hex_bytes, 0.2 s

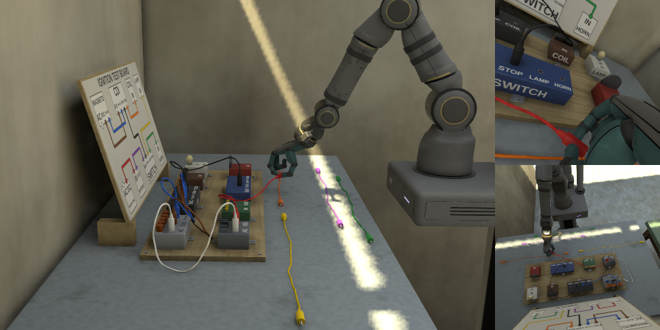R 93 425 1472, -11 98 -16, -82 0 57, 2, tips 16 28 90, 16 47 92, 5 38 53. Base. Camera 470, 0 26 97, 100 -1 0

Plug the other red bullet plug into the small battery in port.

8257187F385680A65EFFF800800800800800800800800800800800800
